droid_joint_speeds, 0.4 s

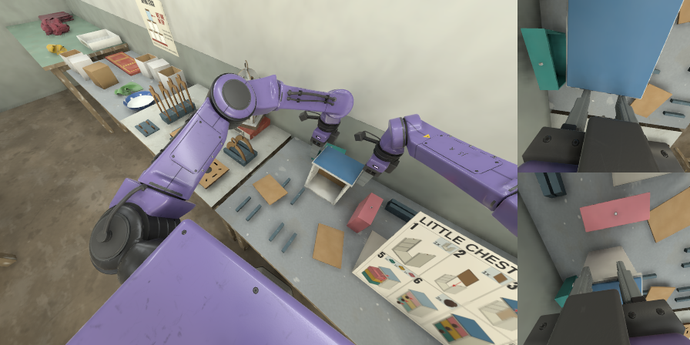R joints 105 14 63 65 87 90 -64, 604 -82 177, 0 0 -100, -99 14 0, 44. L joints 110 9 48 58 -28 -84 -38, 628 106 178, 1 0 -100, -99 14 -1, 44. Torso joints 742. Base. Camera 111 40 688, 48 32 -81, 55 -83 0

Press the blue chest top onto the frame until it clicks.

[0.01, -0.02, 0.00, -0.02, 0.00, 0.02, -0.01, 0.54, 0.01, -0.01, 0.00, -0.01, 0.02, -0.02, 0.01, 0.53, 0.000, 0.000, 0.000, 0.000]
